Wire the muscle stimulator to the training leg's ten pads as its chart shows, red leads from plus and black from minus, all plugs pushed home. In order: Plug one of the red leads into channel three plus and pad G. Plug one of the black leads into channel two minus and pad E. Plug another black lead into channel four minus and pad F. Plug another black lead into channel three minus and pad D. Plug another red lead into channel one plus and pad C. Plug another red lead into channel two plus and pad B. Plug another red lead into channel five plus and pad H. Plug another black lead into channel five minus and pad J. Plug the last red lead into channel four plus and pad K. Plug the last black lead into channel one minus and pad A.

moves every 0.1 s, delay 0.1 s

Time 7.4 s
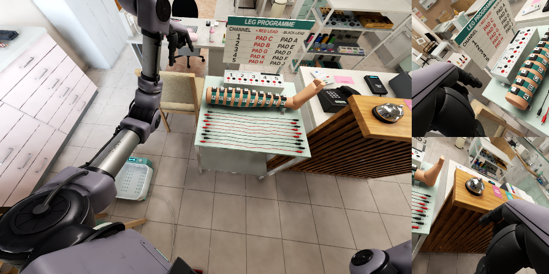C564 R654584262500600500557500582072t515488623i526605625m505543575r489540566l473537559e604600212 L480584384500600500443500418072t515512623i526395625m505456575r489460566l473463559e450600320 E535564

hold
hold
hold
hold
R494507504502501502500t500501500i500499500 L506507495499499497500t500499500i500501500
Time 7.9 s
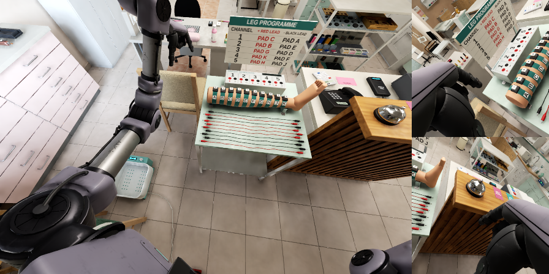C563 R649585263500600500557500582072t515488623i526605625m505543575r489540566l473537559e599602214 L476585386500600500442500418072t515512623i526395625m505456575r489460566l473463559e446602322 E535564

R487516508504501505500t500504501i500496501 L512516490497499494500t500496501i500504501
R479524511506502508500t500507501i499493501 L517525484495498492500t500493501i499507501
R475528513507502509500t500509501i499491501 L520528481494498490500t500491501i499509501
R469531513508502511500t500510500i499490500 L523531475492498488500t500490500i499510500
R464533512509503513500t500510498i499490497 L523533471490497488500t500490498i499510497
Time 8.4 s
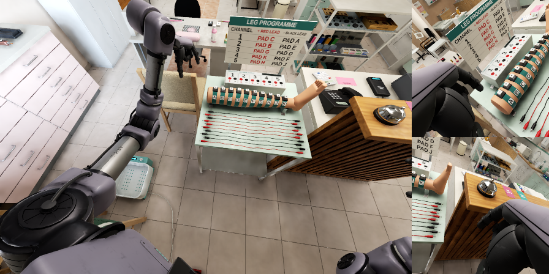C563 R640596269489599509560499580058t515497624i525596626m505543575r489540566l473537559e596610210 L484596378513599493445501417058t515503624i525404626m505456575r489460566l473463559e443611318 E535564

R462531509508503515500t500511492i499490492 L522532467489497488500t500489492i499510492
R460530508507502516500t500511488i499490488 L521530465488498488500t500489488i499510488
R458528506507502516500t500510486i499491487 L520528462487498488500t500490486i499509487
R457525503506502517500t500510491i499491492 L517525461486499489500t500490491i499509492
R458522500505501517500t500510496i499491496 L515522460485499490500t500490496i499509496
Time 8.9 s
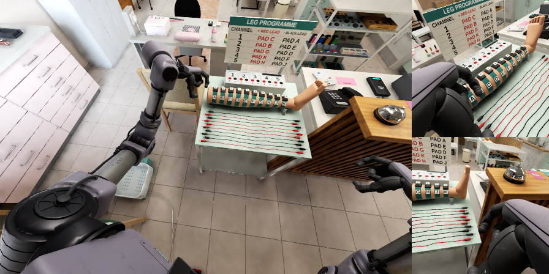C563 R617611273464590523563505577032t515514611i524578612m505543575r489540566l473537559e589625199 L496611359534590474448495415032t515486611i524422612m505456575r489460566l473463559e435626307 E535564

R462518499504501515500t500511499i499490499 L512518464486499491500t500489499i499510499
R467515499503501513500t500511500i499490500 L510515469488499492500t500489500i499510500
R475511499502501510500t500501499i500498499 L507511477492499495500t500499499i500502499m500500499
R487506500501500506500t501505498i500494497m500500497r500500498l500501498 L504506487495500497500t501495498i500506497m500500497r500500498l500499498
Rt500495500i500497500m500500499r500499500l500501500 L502502496498500499500t500505500i500503500m500501500r500501500l500500501
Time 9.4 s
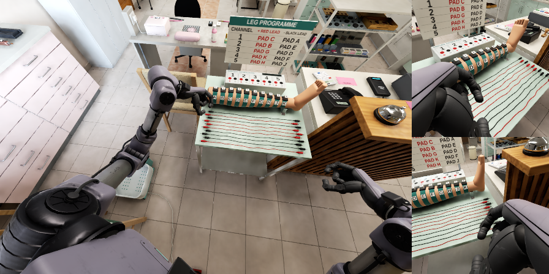C563 R599619273445578529562516577014t515526608i523566609m505543574r489540566l473537559e582634188 L502619342545578458449484416014t515474608i523434609m505456574r489460566l473463559e428634297 E535564

Rt500500501r500500501l500500501 Lt500500501m500500501r500500501l500500501
Rt500501501m500500502r500500501 Lt500499501r500500501
Rm500500501
Ri500499500 Li500501500 E497500
Rt500507497i499492496m500500498r500500498l500500498 Lt500492497i499508496m500500498r500500498l500500498 E479498
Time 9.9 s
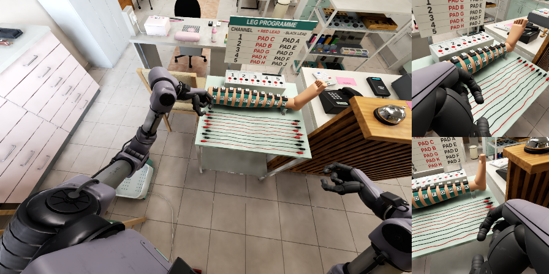C563 R599619273444578529562516577010t516528609i522563610m505543574r489540566l473538560e581634187 L502619342546578457449483416010t516472609i522437610m505456574r489460566l473462560e427634296 E535564

Rt501514494i499486492m500500497r500500497 Lt501485493i499514492m500500497r500500497l500500497 E449495
Rt502518491i499484490m500500497r500500497l500500497 Lt502482491i499516490m500500497r500500497 E416491
Rt502514494i499490495m500500497r500500497 Lt502486494i499510495m500500497r500500497l500500498 E395489
Rt501510497i499495499m500500497r500500497l500500498 Lt501491497i499505498m500500497r500500497l500500498 E391489
Ri499495498m500500497r500500497l500500498 Lm500500497r500500497l500500498 E408491
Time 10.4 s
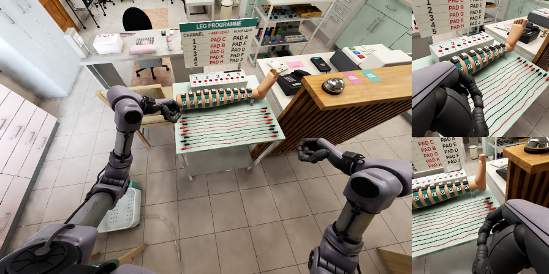C562 R586621296438578511536516592000t517541604i521551604m505543570r489540562l473538557e595637209 L473621333556578472476484404000t516459604i521448604m505456570r489460562l473462556e415637267 E515562

Ri499494496m500500497r500500497l500500498 Lm500500497r500500497l500500498 E441494
Rm500500497r500501497l500500498 Lm500500497r500499497l500500498
Rt502507495m500500497r500501497l500501498 Li500506496m500500497r500499497l500499498
Rt501507495i499494495m500500497l500501498 Lm500500497l500499498
Rr500501498l500501498 Lm500500497r500499498l500499498
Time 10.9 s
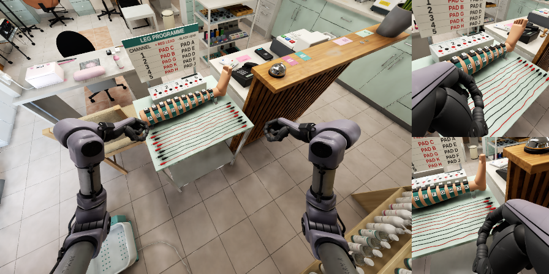C560 R559621321438578491507516598000t516542604i521552605m505544565r488541557l473538553e594637241 L441621322562578491506484402000t516458604i521448605m505456565r488459557l473462553e406637241 E500560

Rt501506496i499495496m500501498r500501499l500501498 Lt501494496m500499498r500499499
Rr500501499 Lm500499498r500498499l500499499
Rm500501499r500501499l500501499 Li499505496m500499499l500499499
Rt499489504i501510505m500499511r500498510l501498508 Lt499511504i501490505m500501511r500502510l500501508
Rt499487505i501512505 Lt499513505i501488505 B499494506
B498483516
Rt499494501 Lt499506501l500500502 B497470527
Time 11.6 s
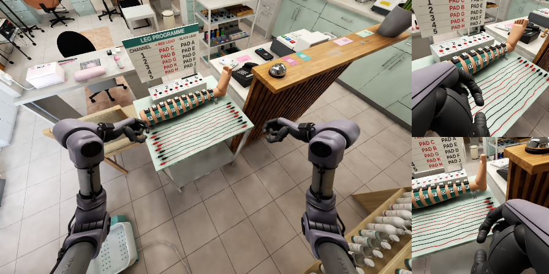C560 R559620324438578491506516598001t516535607i522559609m505543572r489540563l473537557e595635243 L441620324562578491507484402001t516465607i522441609m505457571r489460563l473462557e406635243 E500560

Ri500501500 Lt500501500i500499500 B496458536
B495450544
Ri500499500 B495443551
Rt501501501 Lt500499500i500501500 B495438555
B495434558
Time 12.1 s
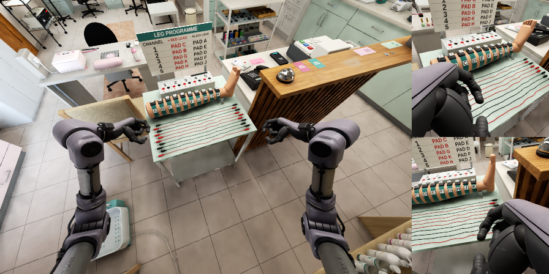C560 R560624320438578490504516599010t515529608i522563610m505543574r489540566l473537559e595639239 L442624318562578492508484402009t515470608i522436610m505456574r489460566l473462559e406639240 E500560

B495432561
Rt500501500 B495433560
B495439555
R499500500 B495444551
B496450545
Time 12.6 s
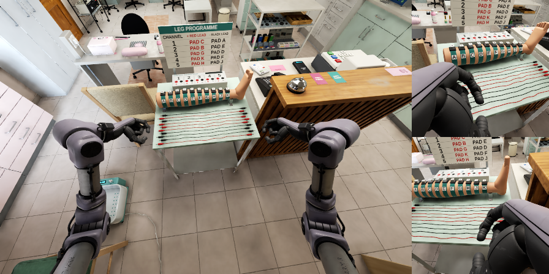C560 R560622321438578490505516599008t516530609i522563610m505543574r489540566l473537559e594637240 L441622320562578492508484402008t515470608i522437610m505456574r489460566l473462559e405637241 E500560

B497460536
B497471527
B498483516
hold
hold
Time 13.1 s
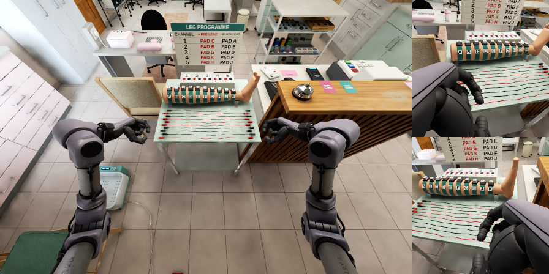C560 R560622320438578491506516598008t516530609i522563610m505543574r489540566l473537559e594637240 L441622320562578491506484402008t515470608i522437610m505456574r489460566l473462559e406637240 E500560

hold
hold
hold
R501505505500501496500 L499505505500499504500
R502511510501501492500 L498512510501499508500
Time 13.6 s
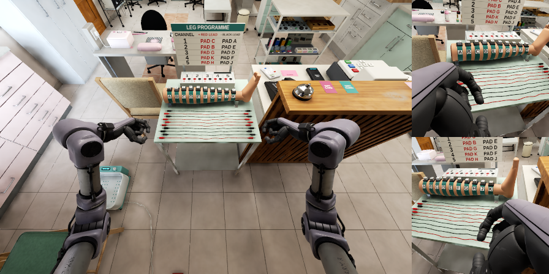C560 R556620321438578492507516598008t516530609i522563610m505543574r489540566l473537559e591635240 L438620321562578491506484402008t515470608i522437610m505456574r489460566l473462559e402635241 E500560

R502517516501502487500 L498517516501499513500
R503521518501502484500 L498521518501498516500
R503524521501502482500 L498523521501497518500
R503526522501503480500 L498527521501497520500
R502527522501503479500 L497527522502497521500
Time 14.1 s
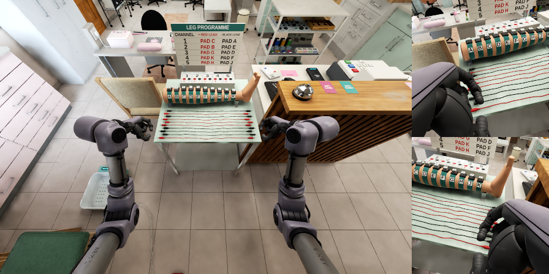C560 R559629329456590495513512598008t515530609i522563610m505543574r489540566l473537559e570639248 L436629330544590494512487402008t515470608i522437610m505456574r489460566l473462559e423639249 E500560

R503526522501503479500 L497527522502497521500
R503527522502503479500 L498528522502497521500
R503528522502503479500 L498528522501498521500
R503529521501503478500 L497528521501498522500
R504529521501502479500 L497529521502497521500
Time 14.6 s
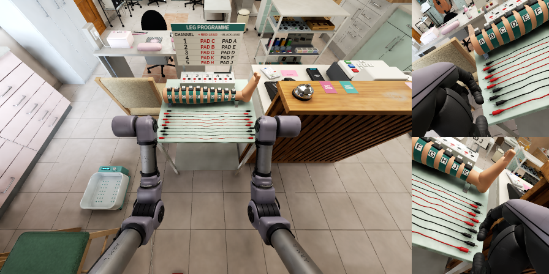C560 R562644341490600498522504598008t515530609i522563610m505543574r489540566l473537559e548639252 L433644341509600497520496402008t515470608i522437610m505456574r489460566l473462559e446639252 E500560

R504530521502502479500 L497531521502497520500
R504532519502502479500 L496533519502498521500
R504534517502502479500 L496534517502499521500
R505535514502501480500 L496536514502499520500
R504534510502500483500 L496534510502500518500
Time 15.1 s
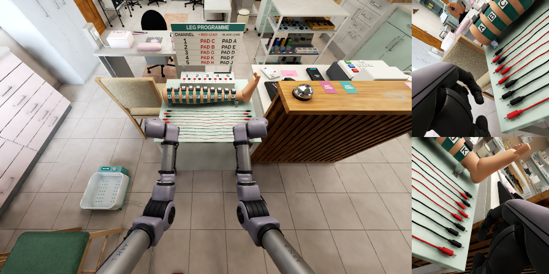C560 R566662352531595499525493596008t515530609i522563610m505543574r489540566l473537559e538637252 L429662353469595499524507403008t515470608i522437610m505456574r489460566l473462559e456637252 E500560

R504530506501499486500 L496530505501501514500
R503523504501499489500 L497523503501501510500
R502516503501499492500 L497517502501500507500
R501508501 L499508501501500504500
R501503500500500499500
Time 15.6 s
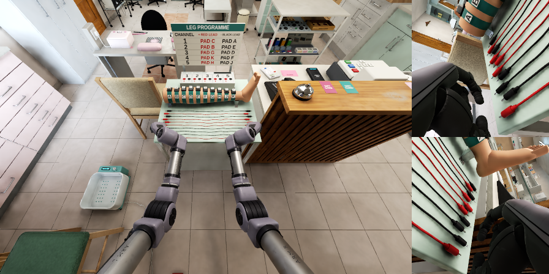C560 R568674354550587500522487597008t515530609i522563610m505543574r489540566l473537559e537638251 L427674355451587501521513403008t515470608i522437610m505456574r489460566l473462559e457638251 E500560

hold
L500500501
hold
hold
R500502500500500497500 L500502500500500503500
R500505500500500493500 L500505501500500507500
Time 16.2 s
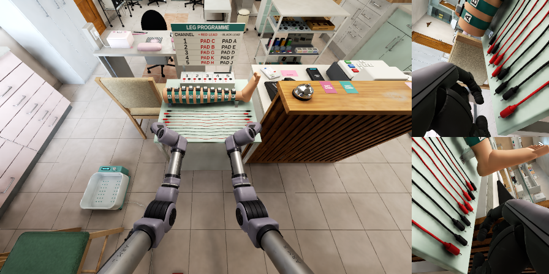C560 R568674354550587500522487597008t515530609i522563610m505543574r489540566l473537559e537638251 L427674355450587501521513403008t515470608i522437610m505456574r489460566l473462559e457638251 E500560

R499508501500500490500 L501508501500500510500
R499510502500500488500 L501509501500500512500
R499511502500500486500 L501511501500499514500
R499512501501500485500 L500512502500499515500
R499511501501500486500 L500511502500500514500
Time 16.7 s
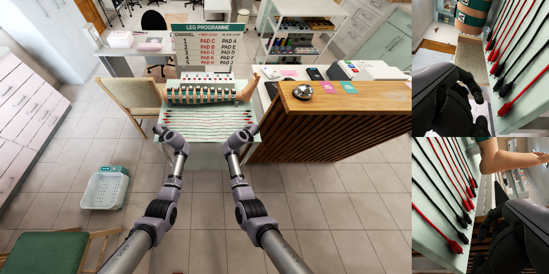C560 R569678355565576499520484597008t515530609i522563610m505543574r489540566l473537559e536637252 L427678356435576501519517403008t515470608i522437610m505456574r489460566l473462559e457637252 E500560

R499510501500500488500 L500510502500501512500
R499507502500500491500 L500508501500500509500
R500506501500500493500 L500507501500500507500
R500508500 L500508500
R501511498 L500511498
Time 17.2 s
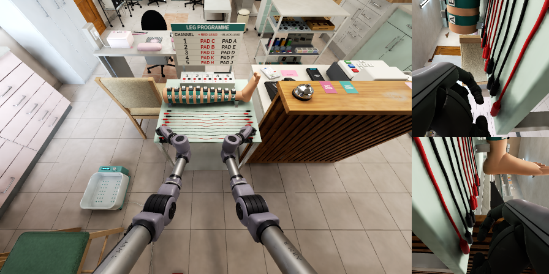C560 R569682355579561500516479596008t515530609i522563610m505543574r489540566l473537559e537635255 L426682357421561500515521403008t515470608i522437610m505456574r489460566l473462559e456634256 E500560

R501509496 L500509496
R500506496 L500506496
R500504495 L500505495
R500504493 L500504494
R500504492 L500504492
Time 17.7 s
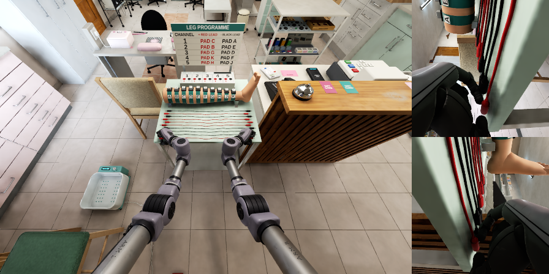C560 R569686354580560500516479597008t515530609i522563610m505543574r489540566l473537559e537635255 L426686355420560501515521403008t515470608i522437610m505456574r489460566l473462559e456635256 E500560

R500504493 L500505492499500500500
R500504495 L500506494
R500502497 L500507495
R500501498
hold
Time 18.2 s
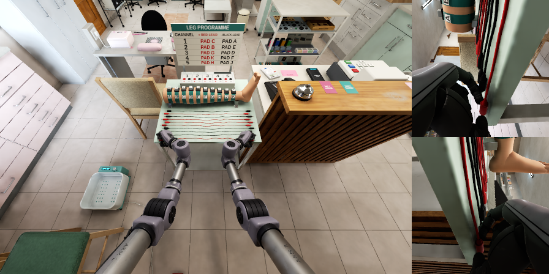C560 R569688351580561500516479597008t515530609i522563610m505543574r489540566l473537559e537637251 L426686353420560501515522404008t515470608i522438609m505456574r489460566l473462559e456637252 E500560

hold
hold
hold
hold
Ri500499500
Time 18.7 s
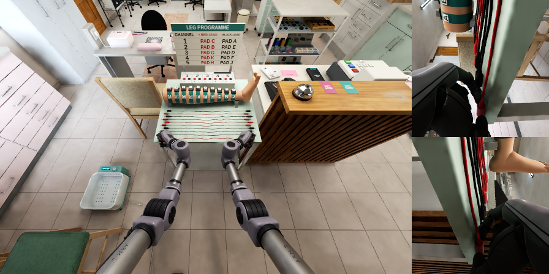C560 R569688351580561500516479597008t515530609i522563610m505543574r489540566l473537559e537638251 L426687352420560501515521403007t515470608i522438609m505456574r489460566l473462559e456637252 E500560

Li500498502
Rt500502500i500497500 Lt500498500i500501501
Rt500504500i500495500 Lt500496500i499504501
Rt500504500i500495500 Lt500496500
Rt500504500i500495500 Lt500496500i499505500
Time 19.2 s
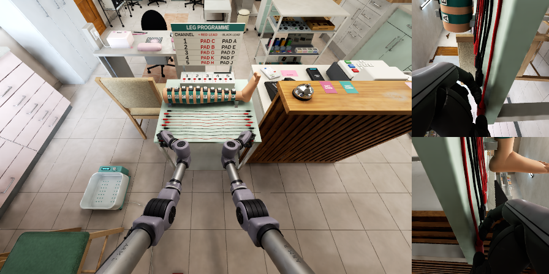C560 R569688351580561500516479597005t515532609i522560610m505543574r489540566l473537559e537637251 L426687352420560501515521403005t515468608i522439609m505456574r489460566l473462559e456637252 E500560

R501502499i500495500 Lt500497500i499505500
Rt500499499i500499499 Lt500497500i499505500
Rt501502497i500496497m500500499r500500499l500501499 Lt501499498i500502498
R500502498t501507496i499494496m500500497r500500497l500500498 Lt502496497i500505497m500500497r500500497l500500498
Rt501508496i499492496l500500497 Lt502492495i500508494
